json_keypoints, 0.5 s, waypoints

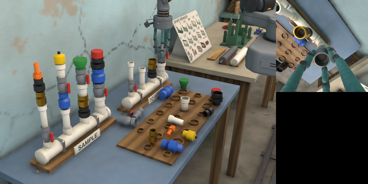R 676 -231 960, 0 0 -100, 100 0 0, 51. Base. Camera -55 1245 1504, 46 -78 -43, -86 -51 0
{"arm": {"points": [675.6, -231.1, 1080.3, 640.8, -230.6, 960.1, 711.5, -230.7, 960.4]}, "base": [0.0, 0.0, 0.000]}

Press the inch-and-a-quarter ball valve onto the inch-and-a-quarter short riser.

{"arm": {"points": [674.8, -229.6, 1058.1, 644.1, -230.5, 938.0, 705.7, -230.0, 938.1]}, "base": [0.0, 0.1, 0.000]}
